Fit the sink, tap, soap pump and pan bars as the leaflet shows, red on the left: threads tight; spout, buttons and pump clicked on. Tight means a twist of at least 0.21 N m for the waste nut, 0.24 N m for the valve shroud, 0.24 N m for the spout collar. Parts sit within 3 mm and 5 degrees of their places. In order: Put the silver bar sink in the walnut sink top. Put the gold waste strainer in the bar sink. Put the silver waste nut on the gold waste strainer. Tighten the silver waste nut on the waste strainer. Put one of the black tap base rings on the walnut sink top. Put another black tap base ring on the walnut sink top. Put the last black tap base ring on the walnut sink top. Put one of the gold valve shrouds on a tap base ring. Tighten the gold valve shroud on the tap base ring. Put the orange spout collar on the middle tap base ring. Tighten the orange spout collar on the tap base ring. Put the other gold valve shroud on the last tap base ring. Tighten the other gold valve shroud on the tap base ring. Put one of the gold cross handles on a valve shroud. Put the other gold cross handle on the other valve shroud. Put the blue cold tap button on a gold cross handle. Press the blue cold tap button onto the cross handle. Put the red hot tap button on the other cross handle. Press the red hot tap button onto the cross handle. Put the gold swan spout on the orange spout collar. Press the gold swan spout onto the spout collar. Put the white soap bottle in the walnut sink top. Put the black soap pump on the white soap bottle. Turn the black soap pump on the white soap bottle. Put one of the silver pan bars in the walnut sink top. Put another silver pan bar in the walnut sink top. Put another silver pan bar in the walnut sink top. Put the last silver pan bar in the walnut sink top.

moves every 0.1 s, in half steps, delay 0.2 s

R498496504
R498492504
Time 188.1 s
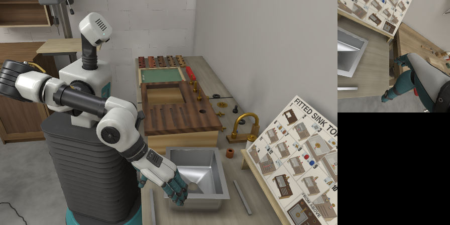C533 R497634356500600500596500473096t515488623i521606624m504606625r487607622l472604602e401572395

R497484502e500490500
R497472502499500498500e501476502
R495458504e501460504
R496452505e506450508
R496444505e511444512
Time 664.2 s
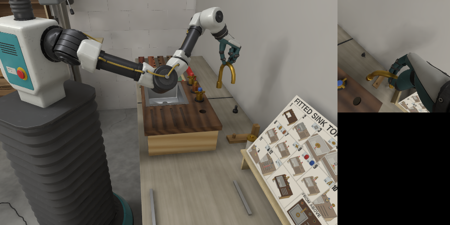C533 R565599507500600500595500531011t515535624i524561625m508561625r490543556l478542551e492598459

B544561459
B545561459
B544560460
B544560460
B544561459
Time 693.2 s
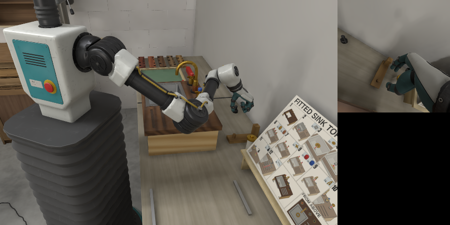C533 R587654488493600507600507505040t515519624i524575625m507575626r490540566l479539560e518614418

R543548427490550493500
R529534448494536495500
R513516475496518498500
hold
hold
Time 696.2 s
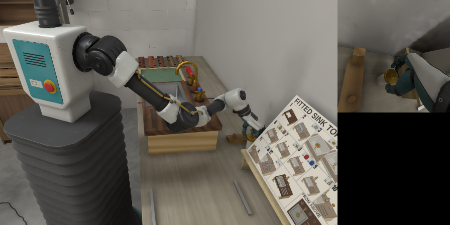C533 R600678469500600500592500462049t515515624i524579625m506579626r490540566l479539560e512623428

Ri500495500m500494500
Rt500499500i500495500m500499500
Rt500501500i500499500m500499499
Rt500507499i500498499m500497498r500500499l500500499
Rt501514498i499496499m500494498r500500497l501500497
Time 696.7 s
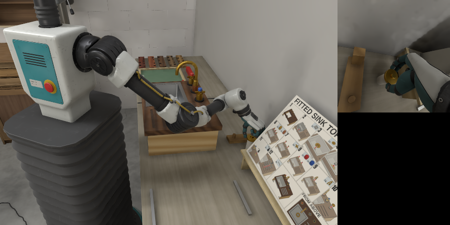C533 R600678469500600500592500462042t515516624i524573626m506574626r490540566l479539560e512623428

Rt501516498i499494499m500493499
Rt501514498m500493499r500500497l501501497
Rt501514498i499492499m500491498r500500497l501500497
Rl500500498
Rr500500497l500500498
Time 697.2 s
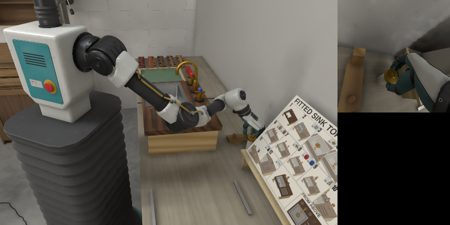C533 R600678469500600500592500462039t515519624i524573625m506573626r490540562l479539556e512623428

hold
Rm500493498r500501497l500501498
R497494500
R497484500
R497468500r499501499l500501499
R497442500
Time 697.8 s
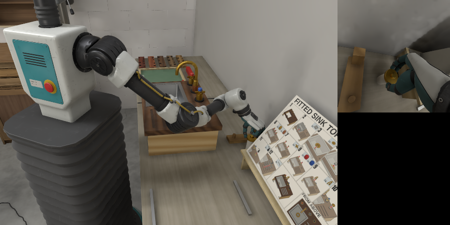C533 R600677469500600500592500462039t515519624i524573626m506573625r490541558l479540553e512623428

R497418500
R497392500r500501499l500501499
R497374500
R495364504500498500500
R488364511500494500500
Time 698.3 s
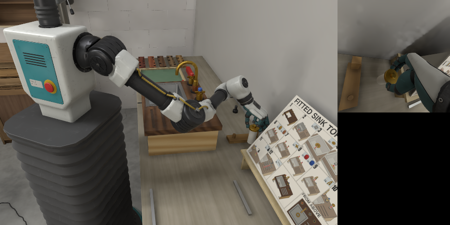C533 R600660469500600500592500462039t515519624i524573626m506573625r490542556l478542551e517618422

R475374529500484500500
R460388550500470500500
R438428574500456503500
R420464590500444503500
R402488592500438503500
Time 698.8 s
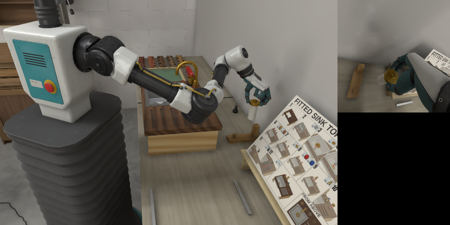C533 R594630476501600500597499475039t515519624i524573626m506573625r490542556l478542551e525603417

R392496582501436502500
R382498567501438502500
R378498555501438502500
R374498545501440502500
R377502536500444503500
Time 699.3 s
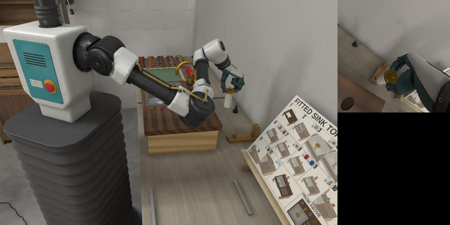C533 R569628495500600499596500527039t515519624i524573626m506573625r490542556l478542551e523607416

R399518526500458503500
R429534519500472503500
R462544513501484502500
R483542508
R495528504
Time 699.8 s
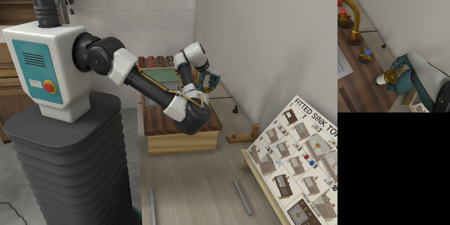C533 R545632501499600499580501560039t515519624i524573626m506573625r490542556l478542551e520610411

hold
hold
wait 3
R498496504
R499496506
hold
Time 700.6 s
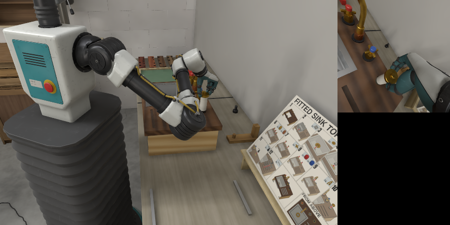C533 R544637502499600499579501561039t515519624i524573626m506573625r490542556l478542551e516616411

hold
R497498502
hold
R497500502
R496508501
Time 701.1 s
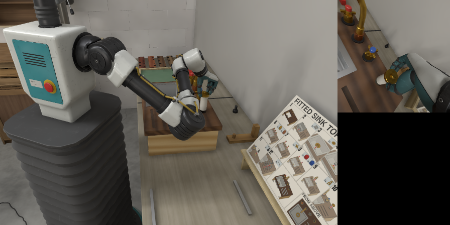C533 R545637502499600499579501561039t515519624i524573626m506573625r490542556l478542551e515617412

R497520500
R497532500
R497540500
R496548501
R497554502
